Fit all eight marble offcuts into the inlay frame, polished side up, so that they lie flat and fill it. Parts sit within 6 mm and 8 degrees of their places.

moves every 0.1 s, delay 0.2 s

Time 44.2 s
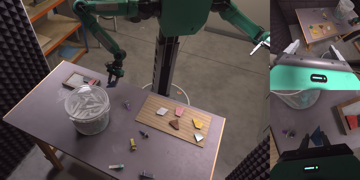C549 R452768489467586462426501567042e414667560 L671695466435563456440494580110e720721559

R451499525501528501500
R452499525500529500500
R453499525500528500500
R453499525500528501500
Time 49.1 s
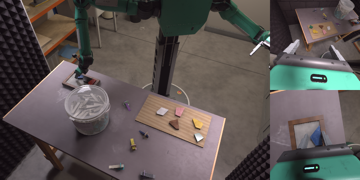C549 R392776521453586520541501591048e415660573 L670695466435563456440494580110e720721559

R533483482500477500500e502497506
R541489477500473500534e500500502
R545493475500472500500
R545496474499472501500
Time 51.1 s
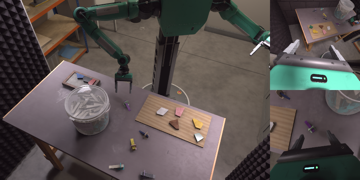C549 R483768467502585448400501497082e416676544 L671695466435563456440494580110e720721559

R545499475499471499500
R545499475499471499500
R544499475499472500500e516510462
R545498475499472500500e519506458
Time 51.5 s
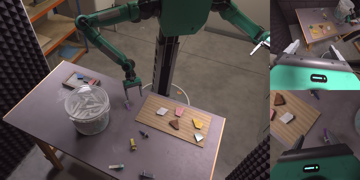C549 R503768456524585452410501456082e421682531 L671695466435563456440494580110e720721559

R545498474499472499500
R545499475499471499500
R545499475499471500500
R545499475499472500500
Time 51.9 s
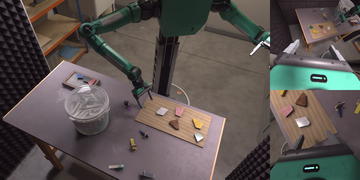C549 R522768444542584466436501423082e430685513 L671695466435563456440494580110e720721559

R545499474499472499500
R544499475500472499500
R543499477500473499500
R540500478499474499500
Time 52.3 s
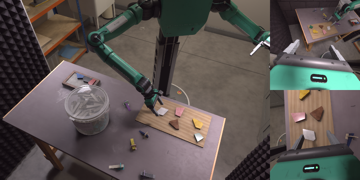C549 R541768433552584486473501404082e445688495 L671695466435563456440494580110e720721559

R536503480499477500500
R532504482499480500500
R526504486499483500500
R521506489499485499500
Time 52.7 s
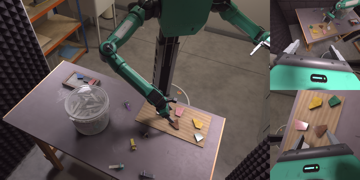C549 R558770424554584505508501400082e464695483 L671695466435563456440494580110e720721559

R515508492499489499500
R509508495500492500500
R503507499
R501506501499499500500
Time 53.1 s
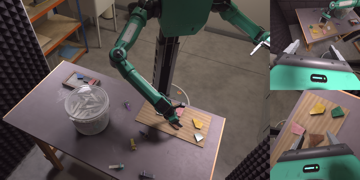C549 R565773419553584514525500403082e476699478 L671695466435563456440494580110e720721559

hold
hold
R498499501500500500500
hold
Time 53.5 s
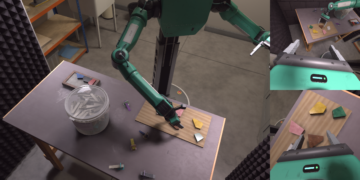C549 R565775419553584514526500404082e477700478 L671695466435563456440494580110e720721559

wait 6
R498499501
hold
hold
hold
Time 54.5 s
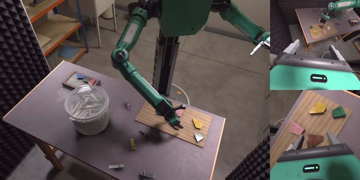C549 R565775419553584514527500404082e476700478 L671695466435563456440494580110e720721559

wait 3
R500505501
R500510502
R500515502
R499516501
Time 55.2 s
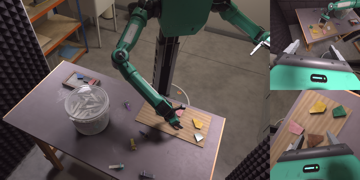C549 R565777420553584515527500404082e477701478 L671695466435563456440494580110e720721559

R499513501
R499508501
hold
R499500501
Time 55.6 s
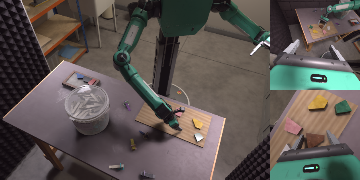C549 R565783420553584515527500404082e479705478 L671695466435563456440494580110e720721559

hold
hold
R500499501500500499496
hold
R499499501500500500496
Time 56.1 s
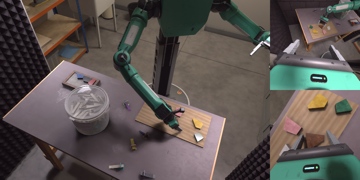C549 R565783419553583515527500404078e479705478 L671695466435563456440494580110e720721559

hold
R499499501500500500496
hold
R499499501500500500496
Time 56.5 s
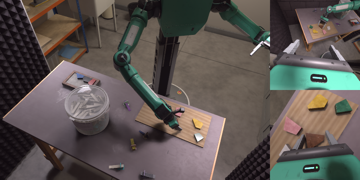C549 R565783419553583515527500404070e479705478 L671695466435563456440494580110e720721559

hold
R499499501500500500496
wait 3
R499489501
R498479502500501500500e495487497
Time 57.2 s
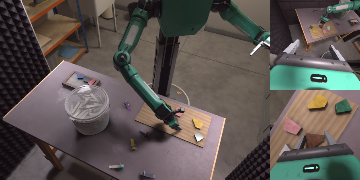C549 R565783419553583515527500404067e479705478 L671695466435563456440494580110e720721559

R490471506500508500500
R480470512500516500500
R465475520500522500500
R453482527501525500500
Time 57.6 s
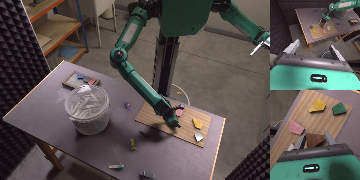C549 R561773421554584508515500401067e469697480 L671695466435562456440494580110e720721559

R448490530501527499500
R447494530500528499500
R448498530501528500500
R449499530501527500500
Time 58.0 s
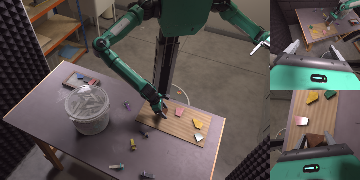C549 R540768433554583486475499403067e444688497 L671695466435563456440494580110e720721559

R449499530501528500500
R449499530501528500500
R449499530500528500500
R448499530500528500500
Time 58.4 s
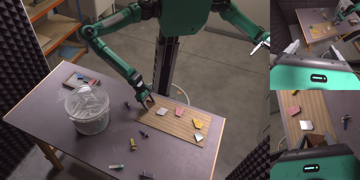C549 R518768446544583466438500421067e427683517 L671695466435563456440494580110e720721559

R448499530501528500500
R449500529501528500500
R449500529500528501500
R449499529500528501500
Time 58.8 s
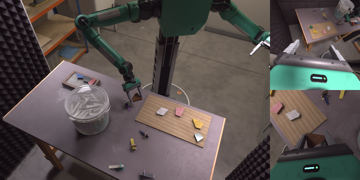C549 R495768458526583451412501453067e418678538 L670695466435563456440494580110e720721559

R449499529500528500500
R449499529500528500500
R448499530500528500500e496485532
R449500530501528500500e498488531
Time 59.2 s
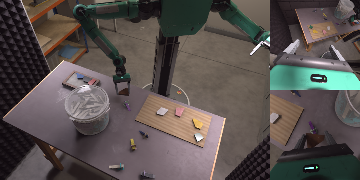C549 R473768471504583444400500493067e415670554 L671695466435563456440494580110e720721559

R449499529501528500500
R448500530500528501500
R449499530500528501500
R449499529500528500500
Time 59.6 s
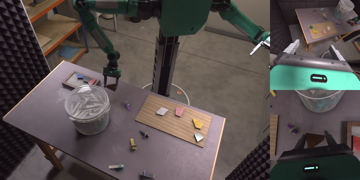C549 R451768483481583448406501534067e414664567 L670695466435563456440494580110e720721559

R448499529500528500500
R449499529501527501500
R448499530501528501500
R448499530500528501500e503497518
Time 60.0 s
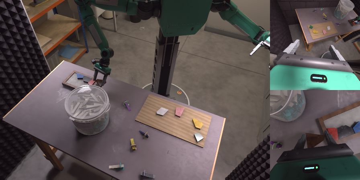C549 R428768495462583460428501569067e415660577 L670695466435563456440494580110e720721559

R449499530500528500500
R450499529500527500500
R451499528500526500500
R455500526500525501500
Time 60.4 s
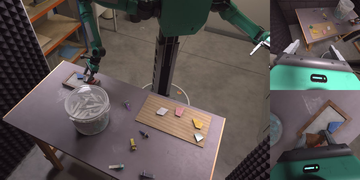C549 R406768508449583479462501593067e416658584 L670695466435563456440494580110e720721559

R459501524501523501500
R464502522501520500500
R470503518500517500500
R475504515500514501500e499506499
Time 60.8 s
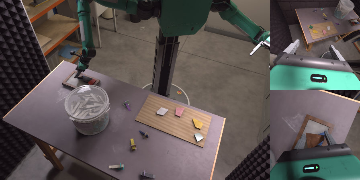C549 R388769518445583498496500600067e417658585 L670695466435563456440494580110e720721559

R482506511500511501500e498507495
R489507507500508500500
R495507504500504500500
R499505502
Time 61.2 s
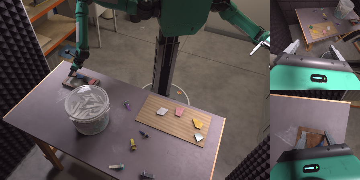C549 R379772523445583507513500599067e416660583 L670695466435563456440494580110e720721559

R501502501
hold
hold
hold
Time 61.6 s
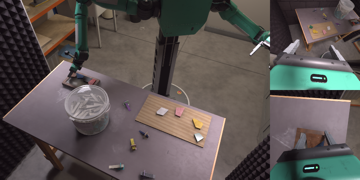C549 R379774523445583508514500599067e416660582 L670695466435563456440494580110e720721559

hold
R501499501
R502499501
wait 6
R501500502500501500500
R500502502
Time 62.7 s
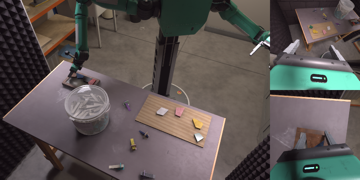C549 R379774523445583508514500599067e416660582 L670695466435563456440494580110e720721559

R500503502499501500500
R501504502
R501504502
R501504501
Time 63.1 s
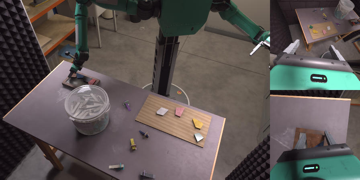C549 R379776523445583508515501599067e415661581 L670695466435563456440494580110e720721559

R501503501
R501503502
R501504502
R501504501
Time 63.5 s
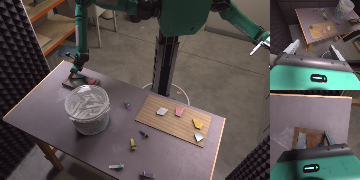C549 R379778524445583508515501599067e415662579 L670695466435563456440494580110e720721559

R501503501
hold
R501499501
hold
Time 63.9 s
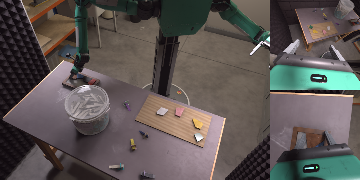C549 R379780524445583508515501599067e415662578 L670695466435563456440494580110e720721559

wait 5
R501499501500500500510
R501499501500500500505
hold
hold
hold
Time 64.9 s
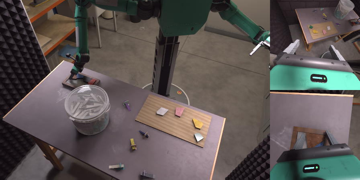C549 R379780523445583508515500599072e415662578 L670695466435563456440494580110e720721559

hold
R501489501500499500500
R504479499500496500500
R515475493500490500500
R529477485500483500500
R543483477500477500500
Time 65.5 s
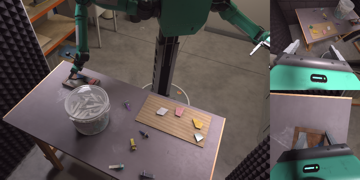C549 R381774523445583506511500599072e416659583 L670695466435563456440494580110e720721559

R553490472500473500513
R557495469500471500500
R558497469500471500500
R559499469499471499500e497507487
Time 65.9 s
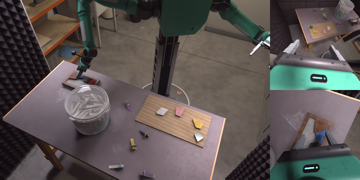C549 R400768512446583487476500597083e416657583 L671695466435563456440494580110e720721559

R558499471499472499500e497509484
R559499471500471499500e496508481
R559500471500471499500
R559500471500471499500
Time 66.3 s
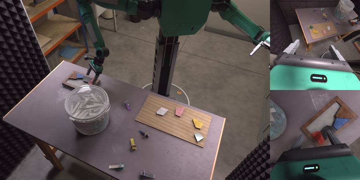C549 R425768499457583465438500578085e415660577 L670695466435563456440494580110e720721559

R559500472500472500500
R559499474500472500500
R559499474499471499500
R560499475500471499500
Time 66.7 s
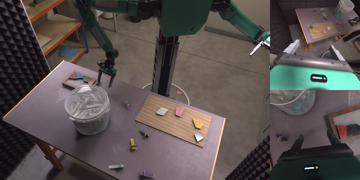C549 R451768486475584451411499545085e414665564 L671695466435563456440494580110e720721559

R560499475500472499500
R561499475500472499500
R560499477500472499500
R561499477499471499500
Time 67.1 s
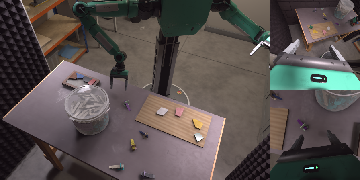C549 R476768474498584446400500504085e415673549 L671695466435563456440494580110e720721559

R561499478499471500500e513517455
R562499479500471500500e517516452
R562498478500471499500e522514450
R562500480500472499500e524512450
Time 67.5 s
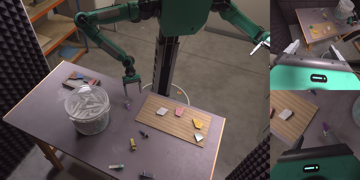C549 R503768464521584450408500462085e421681530 L670695466435563456440494580110e720721559

R562498480499472500500e529508447
R562499482500471500500e534504446
R562498482500471500500e539499446
R559499483500473500500e542496449
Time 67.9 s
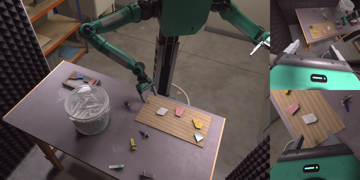C549 R530768455539584463432500427085e433684508 L671695466435563456440494580110e720721559

R555500484499475500500e545496453
R550501486499477499500
R544502488500480499500
R537503490500483500500
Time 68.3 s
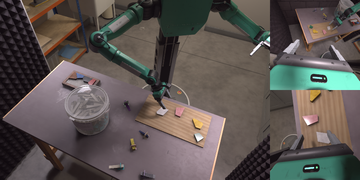C549 R555769447550584481465500406085e452683488 L671695466435563456440494580110e720721559

R530506493499485500500
R521508496499489500500
R513508497500492499500
R506508499500495499500
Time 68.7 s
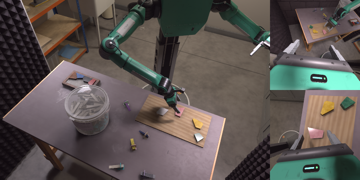C549 R570771443553584495490500401085e465687480 L671695466435563456440494580110e720721559

R501507500
hold
R499500501
hold
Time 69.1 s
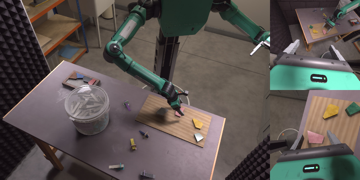C549 R573774442554584498496500400085e467689479 L671695466435563456440494580110e720721559

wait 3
R498500502
hold
R498499501
hold
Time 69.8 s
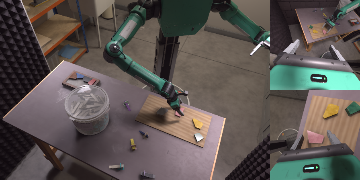C549 R573775442554584498495500400085e467690480 L671695466435563456440494580110e720721559

hold
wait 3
R500505501
R500511501
R500516501500500501500
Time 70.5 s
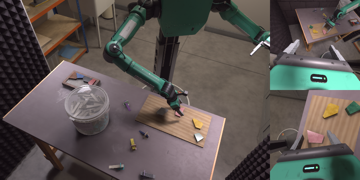C549 R573775442554584498495500400085e467690480 L671695466435563456440494580110e720721559

R499516501
R499513501
R499509501
hold
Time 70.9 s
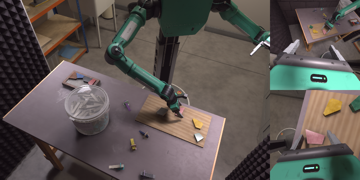C549 R573782442553585498496500400085e469694480 L671695466435563456440494580110e720721559

hold
hold
R499499501500500500496
hold
R499499501500500500496
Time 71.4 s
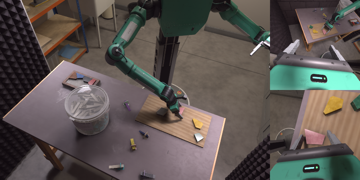C549 R573783442553585498496500400085e469694479 L671695466435563456440494580110e720721559

hold
R499499501500500500496
hold
R500499501500500500496
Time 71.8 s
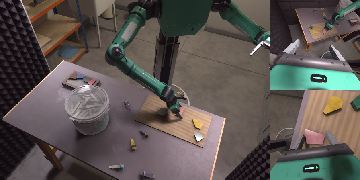C549 R573783442553585498496500400073e469694480 L671695466435563456440494580110e720721559

hold
R500500501500500499496
hold
hold
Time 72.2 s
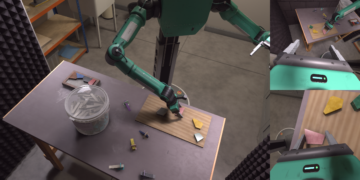C549 R573783442553585498496500400072e469695480 L671695466435563456440494580110e720721559

hold
R499489501e499490498
R497479502500501500500e496484498
R487470505500504500500e485481504
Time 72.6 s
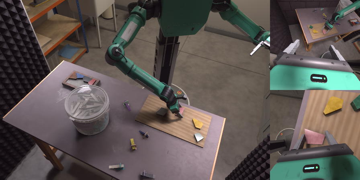C549 R573783442554584498496500400072e469693479 L671695466435563456440494580110e720721559

R473469510500508500500
R455475515500511500500
R442484520500513500500
R436491522500514500500
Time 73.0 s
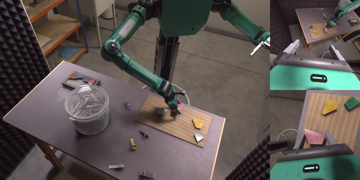C549 R565771444553584493487500401072e456684485 L671695466435562456440494580110e720721559

R436496522500514500500
R435499522501514500500e456492550
R436500522501514500500e460492553
R436499522500514500500e464490556
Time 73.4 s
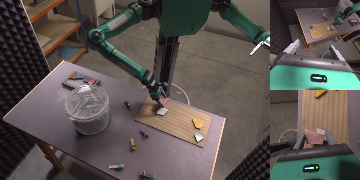C549 R538768453551584482467500406072e434680506 L671695466435563456440494580110e720721559

R436500523500514500500e469491558
R436499522500514500500
R436499522500514501500
R435499522500514501500
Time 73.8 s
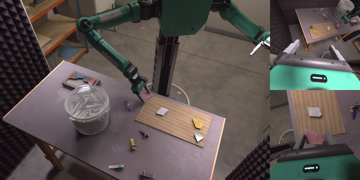C549 R510768463546584472447500415072e420676532 L671695466435563456440494580110e720721559

R435499522500514500500
R435499521500514500500
R435499522500514500500
R435499522500514500500e500492550
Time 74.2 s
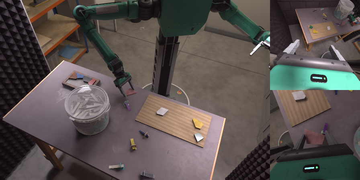C549 R482768472539584463431500428072e414671559 L670695466435563456440494580110e720721559

R435499522500514501500e503493546
R435499522500514501500e505495542
R434499522500515500500e506496541
R435499522500515500500e507499536
